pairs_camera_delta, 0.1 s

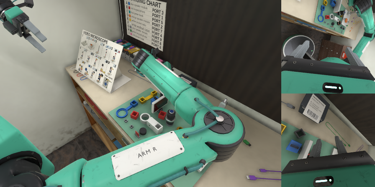R 154 -55 726, 70 36 62, 72 -34 -60, 41. L -378 -190 578, 64 69 34, 55 -9 -83, 110. Camera 651, -3 -73 -68

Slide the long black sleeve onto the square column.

R: position x=-15 y=-14 z=+27 rotation rx=+11.2 ry=+8.4 rz=+11.8 | L: position x=+0 y=+0 z=+0
